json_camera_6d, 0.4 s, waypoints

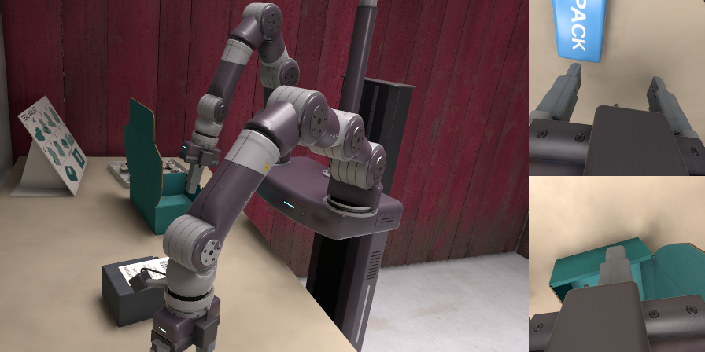R -199 33 1112, -29 94 19, -81 -14 -57, 0. L -125 303 632, -12 95 30, -56 19 -81, 80. Base. Camera 551, 11 -95 -30
{"right": {"position": [-0.199, 0.033, 1.112], "rotation": [0.506, 0.318, -0.802, -0.811, -0.141, -0.567], "gripper": 0.000}, "left": {"position": [-0.125, 0.303, 0.632], "rotation": [0.821, 0.265, -0.506, -0.559, 0.188, -0.808], "gripper": 0.080}, "base": [0.000, 0.000, 0.000]}

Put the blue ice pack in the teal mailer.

{"right": {"position": [-0.198, 0.032, 1.112], "rotation": [0.505, 0.318, -0.802, -0.811, -0.142, -0.567], "gripper": 0.000}, "left": {"position": [-0.053, 0.310, 0.641], "rotation": [0.825, 0.268, -0.497, -0.551, 0.185, -0.814], "gripper": 0.080}, "base": [0.000, 0.000, 0.000]}
